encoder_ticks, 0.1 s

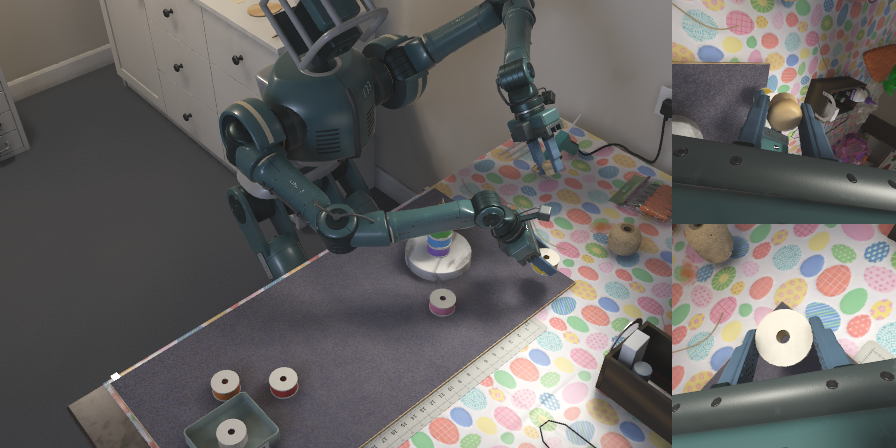R joints 79 1 -73 60 -110 56 3, 625 132 90, 41 54 -73, 80 -60 0, 54. L joints 140 47 -125 109 -89 62 148, 534 220 241, 61 -2 -79, 79 -2 61, 32. Torso joints 244. Base. Camera 1290 -956 1306, -58 45 -67, 64 77 -3
2944,2062,1218,2728,793,2680,2084,54,3639,2583,624,3288,1031,2748,3728,32,244,0,0,2048

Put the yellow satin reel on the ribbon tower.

2978,2126,1218,2879,761,2742,2222,48,3639,2583,624,3289,1031,2749,3728,21,244,0,0,2048
